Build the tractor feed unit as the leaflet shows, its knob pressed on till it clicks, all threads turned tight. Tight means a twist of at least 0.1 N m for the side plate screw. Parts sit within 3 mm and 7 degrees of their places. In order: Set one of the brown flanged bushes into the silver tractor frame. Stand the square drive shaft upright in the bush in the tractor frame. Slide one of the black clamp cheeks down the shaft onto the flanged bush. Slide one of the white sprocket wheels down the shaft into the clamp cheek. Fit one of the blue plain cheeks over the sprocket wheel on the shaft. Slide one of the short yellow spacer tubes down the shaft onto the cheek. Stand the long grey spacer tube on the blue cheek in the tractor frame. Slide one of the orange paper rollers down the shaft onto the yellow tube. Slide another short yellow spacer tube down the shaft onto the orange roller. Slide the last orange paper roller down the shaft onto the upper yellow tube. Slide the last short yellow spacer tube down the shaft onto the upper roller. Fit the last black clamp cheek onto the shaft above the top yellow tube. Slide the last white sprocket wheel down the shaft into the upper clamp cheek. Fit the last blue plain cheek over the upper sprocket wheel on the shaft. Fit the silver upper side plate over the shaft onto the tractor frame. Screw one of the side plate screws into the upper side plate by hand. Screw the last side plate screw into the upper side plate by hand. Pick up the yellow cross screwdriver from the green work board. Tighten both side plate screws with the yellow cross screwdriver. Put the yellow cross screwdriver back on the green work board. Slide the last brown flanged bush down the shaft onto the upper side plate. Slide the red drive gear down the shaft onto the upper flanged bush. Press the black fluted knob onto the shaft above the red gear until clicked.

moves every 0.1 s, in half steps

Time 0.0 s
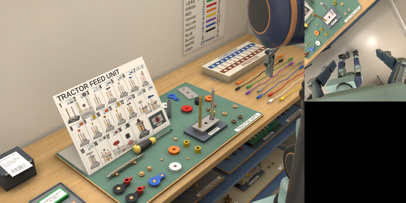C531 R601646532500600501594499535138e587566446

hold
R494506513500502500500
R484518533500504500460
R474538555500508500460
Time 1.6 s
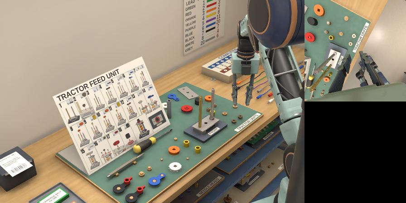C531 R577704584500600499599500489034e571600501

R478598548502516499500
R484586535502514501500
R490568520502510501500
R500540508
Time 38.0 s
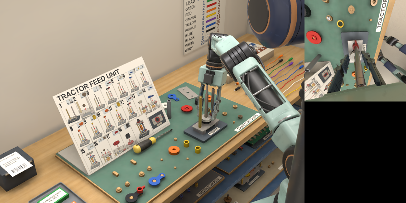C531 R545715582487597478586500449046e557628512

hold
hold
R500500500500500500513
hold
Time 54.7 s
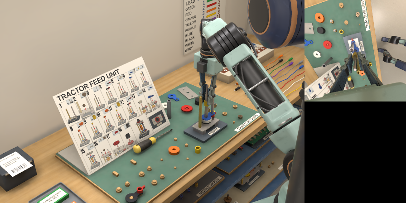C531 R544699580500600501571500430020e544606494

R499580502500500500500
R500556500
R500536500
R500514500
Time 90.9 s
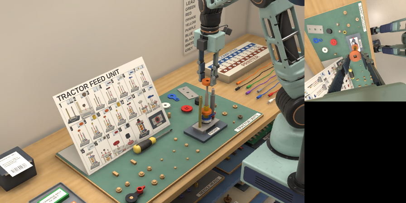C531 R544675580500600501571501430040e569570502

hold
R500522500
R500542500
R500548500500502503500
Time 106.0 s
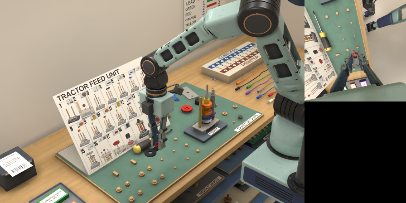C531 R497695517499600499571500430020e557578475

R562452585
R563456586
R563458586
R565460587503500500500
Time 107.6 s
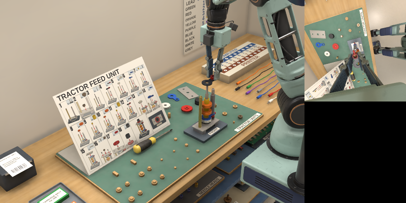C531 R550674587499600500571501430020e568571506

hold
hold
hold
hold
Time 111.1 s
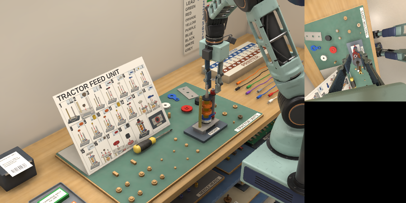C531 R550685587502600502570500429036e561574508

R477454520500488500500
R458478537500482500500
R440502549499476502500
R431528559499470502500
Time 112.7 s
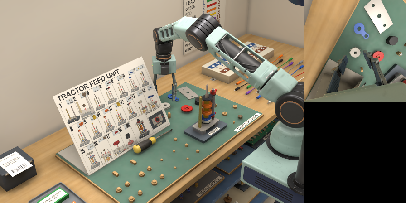C531 R504721626501600499600499507061e535620550

R497508503
hold
hold
R503516500
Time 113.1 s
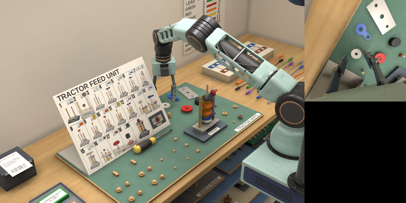C531 R504722626500600500600500508061e535620551

R507532498500502500500
R506532500
R503522500
R500512500
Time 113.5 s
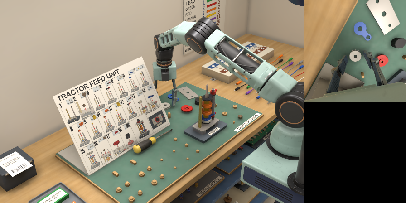C531 R505728626500600500600500508061e534623551

hold
hold
R500498500500500500460
R500498500500500500460
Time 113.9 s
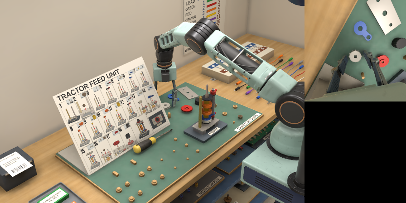C531 R505728626500600500600500508059e534623552

R500500500500500500460
R500500500500500500460
R500500500500500500490
R500500500500500500490
R500500500500500500490
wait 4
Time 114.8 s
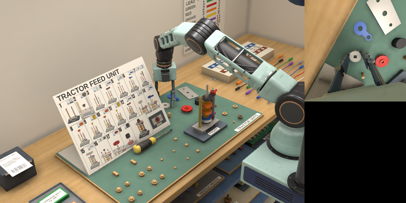C531 R505728626500600500600500508046e534623552

R500472500
R501438498
R508408491500506500500e506450474
R517396480500514500500e508436462
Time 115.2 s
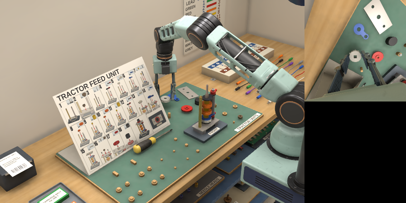C531 R505717626500600500600500506046e536616549

R528392464500520500500e517420449
R544402448498524499500e524416439
R553410438498526499500
R557418430498528499500
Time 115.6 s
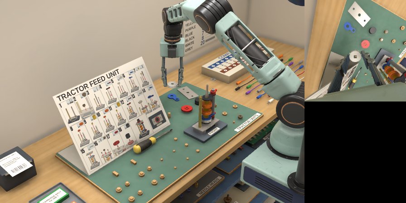C531 R514694615499600501599501488046e541597535

R561428426498530499500
R568432421498532499500
R570436418497530497500
R570444418498528496500e565440424
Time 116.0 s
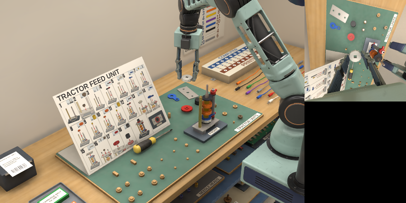C531 R528679598498600501594502466046e553580518

R570456418498524496500e575446427
R569468419498522499500e589450439
R552492442498516499500e570468465
R532512462497510497500
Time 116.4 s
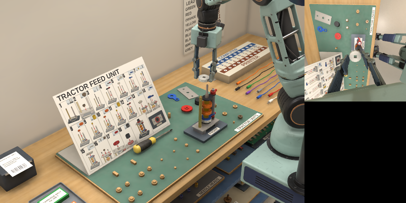C531 R542673582498600501587502452046e571569505

R513514485
hold
R500500500
hold
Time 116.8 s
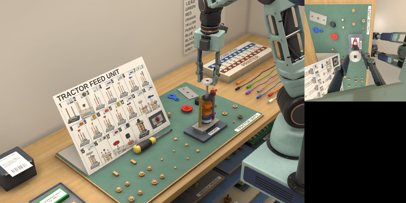C531 R544675580500600500587500450046e572569505

R500504500
R500520500
R500538500499500502500
R502548501
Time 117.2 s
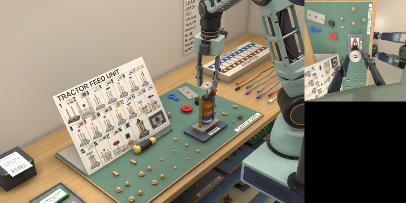C531 R544680580499600499587500450046e570570506

R500546500
R500536500
R499522502
R500510500
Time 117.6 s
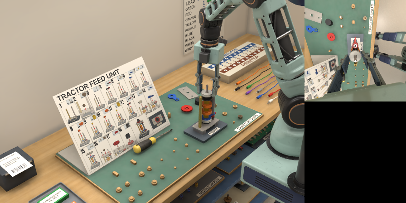C531 R544687580499600500587501450046e565572508

hold
hold
R500500500
R500502500
R500510500
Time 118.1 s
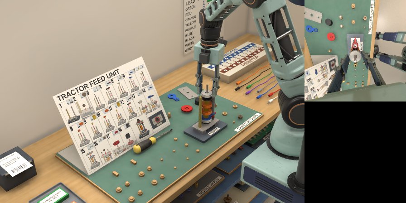C531 R544688580499600500587501450046e565572508

R500516500
R500512500
hold
hold
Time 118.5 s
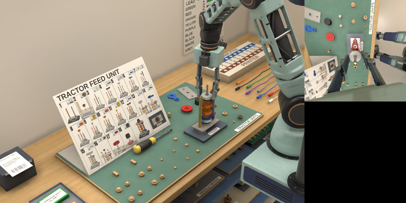C531 R544690580499600500587501450046e564573509

hold
R500500500500500500513
hold
hold
hold
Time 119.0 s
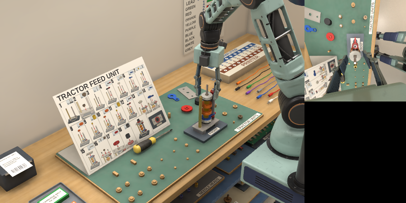C531 R544690580499600500587501450060e564573509

hold
hold
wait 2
R499474502500504500500
R499446504500508500476
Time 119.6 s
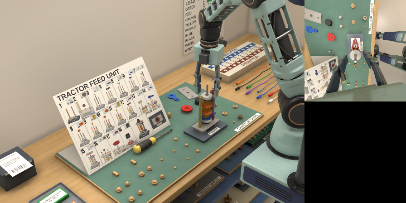C531 R543686580499600500586501448059e565572508

R497428510500520500500
R492426522498534499500
R482450540498538499500e465516507
R473480559498542499500
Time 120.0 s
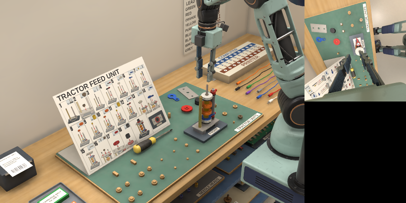C531 R541673587499600500571501429035e565572507

R468514575500554500500
R464540585500564500500
R465556584500570500500
R467566582501576498500
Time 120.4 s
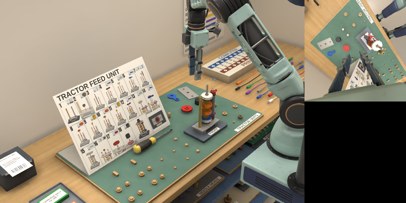C531 R533682605500600499528499404035e546585519

R468570578501576498500
R469572573502574501500
R470574572502576501500
R471578570503576500500
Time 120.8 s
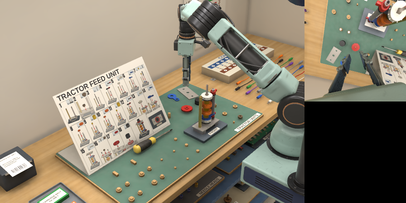C531 R527697620500600499472499404035e535603535

R470580569503572500500
R471582568502568501500e482594561
R474582567502562501500
R475582563503556500500
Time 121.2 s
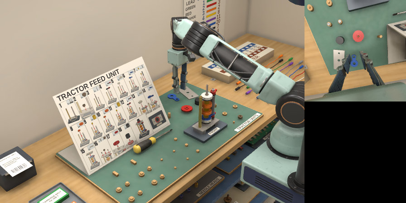C531 R521715635501600499430500429035e531624549

R481566547502542501500
R487548531502528501500
R491524516
R496508505
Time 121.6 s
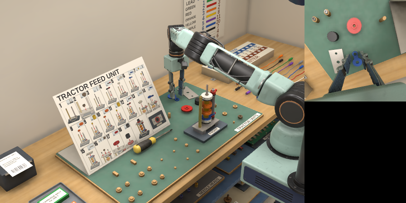C531 R518724641500600499419500442035e534636557

hold
hold
R500512500
R503522500500502500500
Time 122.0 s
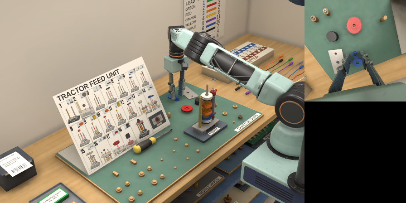C531 R518725641500600500419500442035e533636556

R503522500
R500514500
R500508500
R500502500
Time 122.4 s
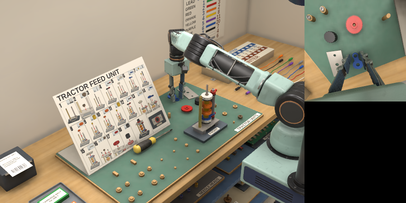C531 R519728641500600500418500442035e533637557

hold
R500500500500500500464
hold
hold
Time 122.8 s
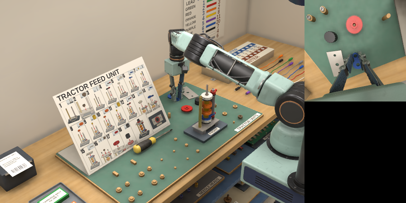C531 R519728641500600500418500443021e533637557

hold
hold
hold
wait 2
R501472496500494500500
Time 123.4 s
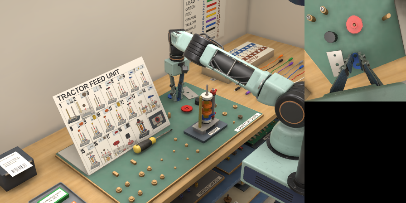C531 R519728640500600500418500442021e533637557

R505444491502488501500
R516422472502470501500
R529416451500452500500e487422444
R536414436500438497500e492412435
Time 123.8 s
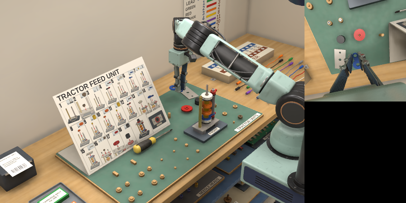C531 R523711633499600501437500422021e532624549

R541414427500428497500e505404433
R544418424498420499500e519402432
R545426426498420499500
R548426422500418497500
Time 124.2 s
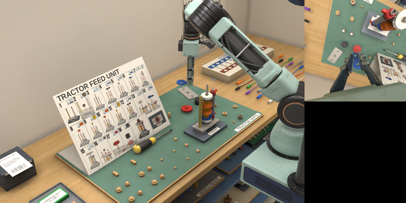C531 R533694617499600501491501400021e536602533

R546430421500418497500
R548432420498420499500
R550434417498422499500
R550440417498432499500
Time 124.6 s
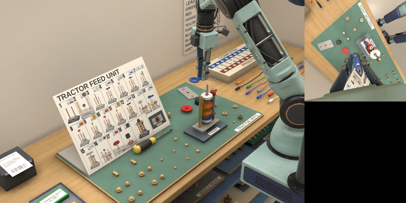C531 R543679599499600502548502412021e551581517

R548450420500442497500
R538476437498458496500e567460455
R525498458497472497500e538480477
R510506482
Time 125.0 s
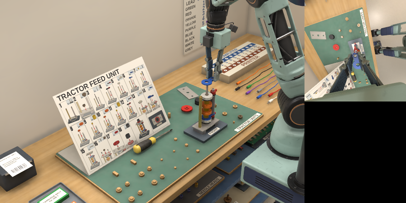C531 R550675587499600501571501429021e566571507

R504502495
R502502501500500500500
hold
R500500500
R500502500
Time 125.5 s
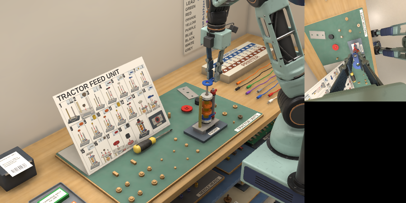C531 R550676587499600501571501429021e567571507

R500512500500502500500
R502526501500504500500
R503540500
R500546500
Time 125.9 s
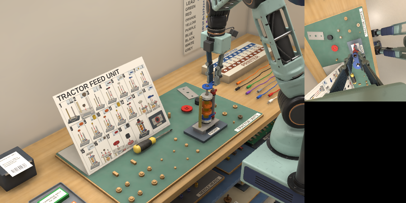C531 R551681587500600501569501428021e564572508

R500534500
R500518500
R500508500
R500506500
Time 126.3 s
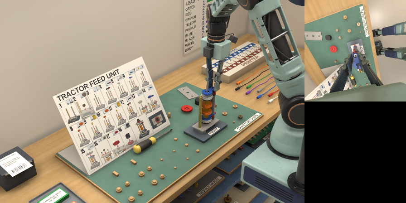C531 R551686587499600501569501428021e562574510

R500508500
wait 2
R500504497
R501502496
hold
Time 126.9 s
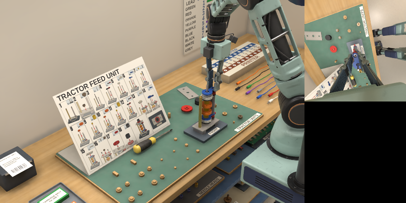C531 R551686586499600501569501428021e562573510

R501500496
R501502498
R500502500
hold
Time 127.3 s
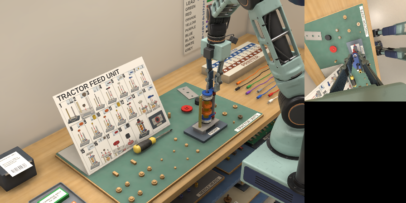C531 R551686586499600501569501428021e562574510

hold
R499506502501502498500
R499510502
R499508502501500498500
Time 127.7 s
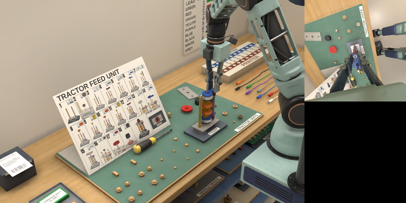C531 R550687587500600501569501427021e561574510

R500502500
hold
hold
R500500500500500500513
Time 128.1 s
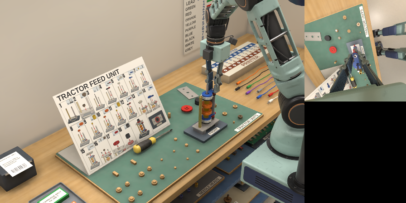C531 R550687587501600502569501428021e561574510

hold
hold
hold
hold
hold
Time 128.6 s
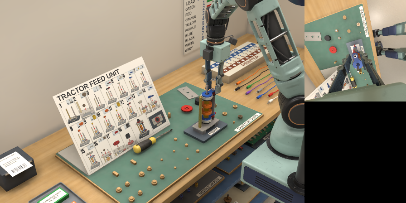C531 R550687586501600502569501428034e561574510

R499482504500498500500
R498466512500494500534
R491470535500486500500
R484486562500478500500
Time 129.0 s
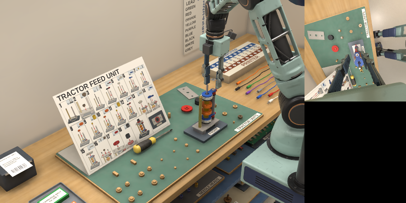C531 R550682590500600502573501431047e561574511

R474506586498468499500
R472520600499460502500
R473532603499454502500
R474538601502450501500
